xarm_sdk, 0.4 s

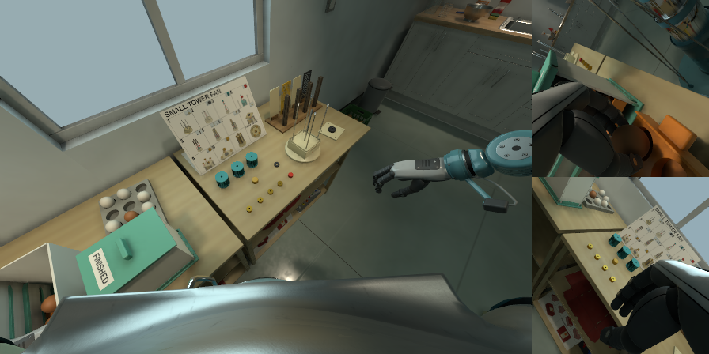R 340 -353 253, 3 2 -100, 51 86 3, 25, tips 15 27 125, 21 67 125, 5 67 125. L 83 464 95, 21 11 -97, -48 88 0, 35, tips 15 -22 124, 21 -72 125, 4 -71 125. Base. Head -3 55. Camera 110 -4 675, 57 -3 -82, -5 -100 0
right.set_servo_cartesian([340.4, -353.2, 252.9, 178.1, 0.7, 149.6])
right.set_gripper_position(224)
right.move_thumb(14.7, 26.6, 124.7)
right.move_index(20.9, 66.6, 125.3)
right.move_middle(4.5, 67.3, 124.9)
left.set_servo_cartesian([83.1, 463.8, 95.5, 179.9, 13.6, -151.2])
left.set_gripper_position(306)
left.move_thumb(14.7, -21.7, 124.4)
left.move_index(21.4, -71.9, 125.3)
left.move_middle(4.0, -70.7, 125.1)
base.move(0.0, 0.0, 0.0)
head.move(-3.1, 54.9)

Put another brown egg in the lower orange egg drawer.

right.set_servo_cartesian([340.4, -353.0, 252.8, 178.1, 0.7, 149.6])
right.set_gripper_position(226)
right.move_thumb(14.8, 26.4, 123.9)
right.move_index(20.8, 66.7, 125.2)
right.move_middle(4.6, 67.3, 124.9)
left.set_servo_cartesian([83.1, 465.0, 93.4, 179.9, 13.6, -151.2])
left.set_gripper_position(174)
left.move_thumb(15.2, -32.1, 122.5)
left.move_index(21.0, -64.8, 123.7)
left.move_middle(4.3, -68.4, 124.5)
